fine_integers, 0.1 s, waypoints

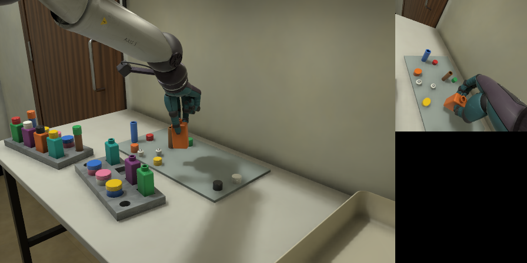R 630 12 115, 8 -3 -100, 87 49 5, 19, tips 15 30 124, 24 64 125, 7 64 125, -10 42 56, -22 42 51. Base. Camera 31 -572 430, 70 61 -37, 66 -75 1
63034,1206,11458,15461,26393,144,1913,1491,2992,12401,2402,6382,12515,672,6429,12510,-1006,4214,5625,-2194,4180,5086,0,0,0

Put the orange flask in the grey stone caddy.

60346,2901,11477,17180,25102,135,412,1645,4499,11914,2279,5685,12299,599,5718,12186,-959,4091,5759,-2158,4182,5071,-29,24,-1
